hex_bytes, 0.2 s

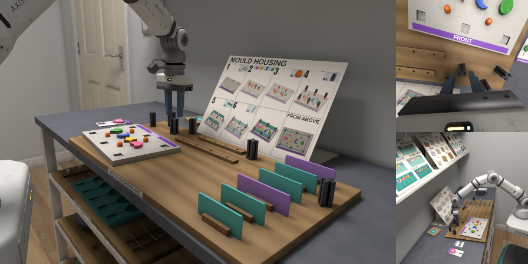R -72 214 932, 0 100 0, -81 0 59, 34. Camera 305, 1 29 96, 100 -2 0

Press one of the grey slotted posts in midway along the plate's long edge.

80E802897800800800B94
